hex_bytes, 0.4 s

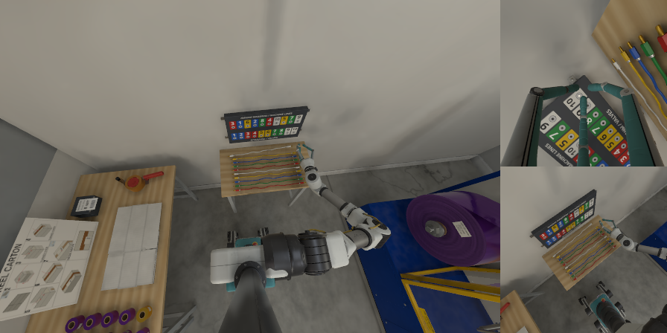R 341 987 645, -5 26 96, -92 36 -15, 21, tips 0 -17 200, 15 8 200, -15 8 200. Base. Camera 1137, -1 89 45, 100 1 0

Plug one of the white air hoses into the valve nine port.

8D29F8A0CADA99B6F2E16800800800800800800800800800800800800
